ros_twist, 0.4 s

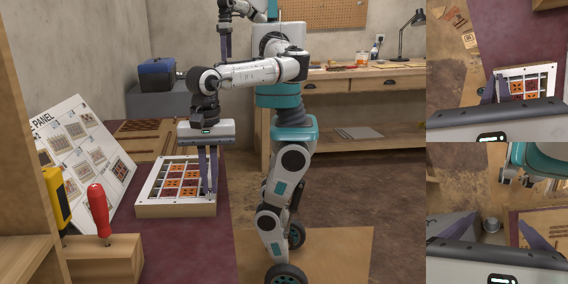R 310 -208 281, 0 0 -100, 0 100 0, 128. L 166 780 75, 0 -1 -100, 98 20 0, 10. Base. Camera -19 1447 450, 23 -91 -35, -97 -23 -5

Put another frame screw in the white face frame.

right_twist: {linear: {x: 0.000, y: 0.000, z: 0.000}, angular: {x: 0.00, y: 0.00, z: 0.00}}
right_gripper: {position: 0.128}
left_twist: {linear: {x: -0.002, y: 0.002, z: -0.012}, angular: {x: 0.00, y: 0.00, z: 0.00}}
left_gripper: {position: 0.000}
cmd_vel: {linear: {x: 0.000, y: 0.000}, angular: {z: 0.000}}
